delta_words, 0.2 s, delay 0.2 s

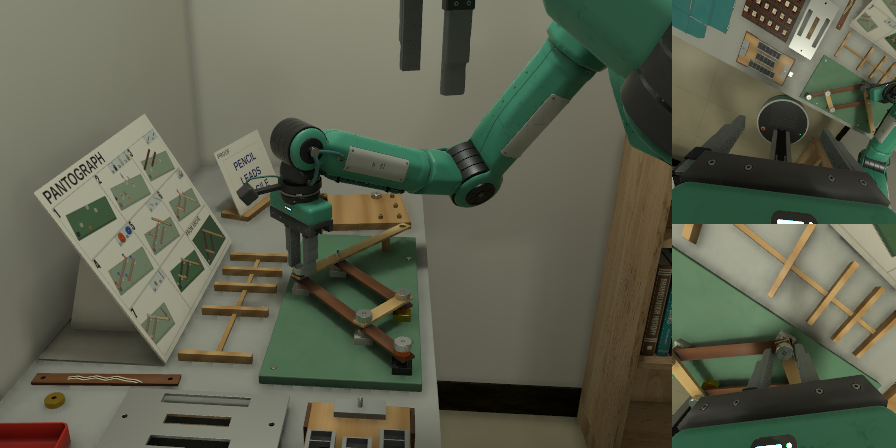R -59 512 1012, 0 100 1, -63 -1 77, 33. L 90 124 660, 0 100 0, -21 0 98, 110. Base. Camera 1361, 0 40 92, 100 0 0

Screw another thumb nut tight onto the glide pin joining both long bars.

R left 1 ccw 41 tipright 1 close 2 L right 0 B500500500
